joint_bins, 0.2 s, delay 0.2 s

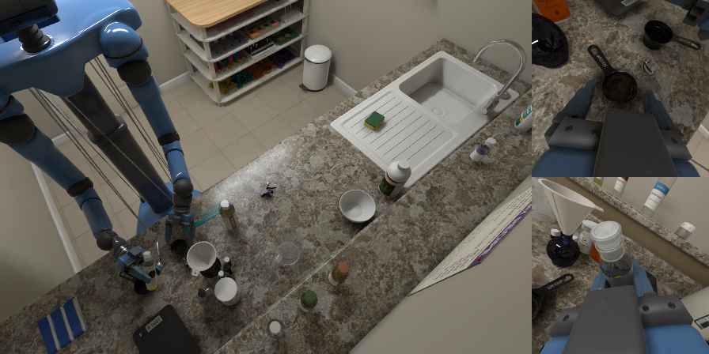R joints -2 -2 102 47 -24 -84, 633 -130 144, 94 33 -11, 33 -73 60, 41. L joints -14 -1 105 29 -63 -38, 532 1 47, 51 -57 -65, -75 -66 0, 88. Torso joints 761. Base. Camera 1103 79 1215, -43 28 -86, 61 79 -4

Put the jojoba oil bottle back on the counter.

116 122 136 112 124 150 95 138 136 142 126 113 140 237 128 128 128 128
